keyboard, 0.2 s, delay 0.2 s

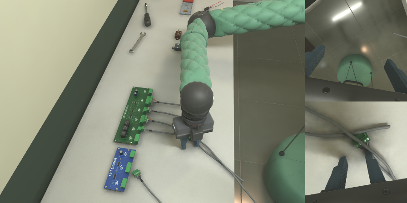R 102 712 481, 0 100 0, 97 0 23, 33. L 381 539 187, 0 100 0, -56 0 83, 110. Camera 1532, -2 73 68, 100 2 0

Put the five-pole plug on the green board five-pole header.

-
